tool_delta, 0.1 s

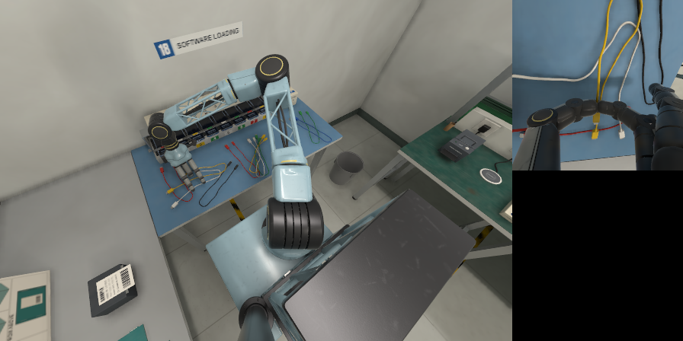R -337 781 479, 11 98 -15, 62 -19 -76, 0, tips 0 -11 159, 30 96 176, 0 8 161, -30 104 172. Base. Camera 1632, 0 85 53, 100 0 0

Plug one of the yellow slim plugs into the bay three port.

R501500500500500500500t500507496i500500500m500488493r500495502 B500500500
